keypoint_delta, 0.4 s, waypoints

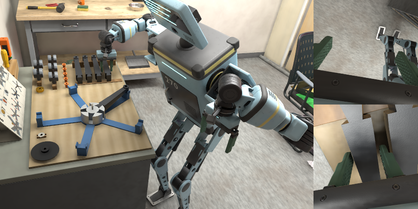R -227 876 1555, 0 100 0, -95 0 -31, 46. L 266 655 738, 0 100 0, -61 0 79, 110. Base. Camera 930, 5 58 81, 100 -9 0

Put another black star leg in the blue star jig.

R501500500454500486542499515 L500500500
